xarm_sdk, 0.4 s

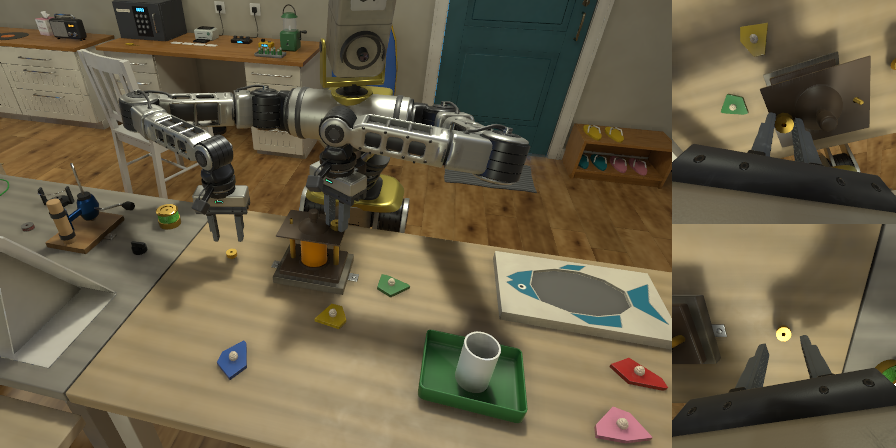R 343 -219 65, 0 1 -100, 23 -97 -1, 45. L 344 37 149, 0 0 -100, -49 -87 0, 25. Base. Camera 1050 196 659, -79 -18 -58, -23 97 1
right.set_servo_cartesian([343.4, -218.9, 65.2, -179.6, 0.1, 13.3])
right.set_gripper_position(346)
left.set_servo_cartesian([344.1, 37.0, 149.2, -180.0, -0.1, -29.3])
left.set_gripper_position(190)
base.move(0.0, 0.0, 0.0)

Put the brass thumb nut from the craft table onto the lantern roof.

left.set_servo_cartesian([344.1, 37.1, 149.4, -180.0, -0.1, -18.5])
left.set_gripper_position(267)
base.move(0.0, -0.1, 0.0)
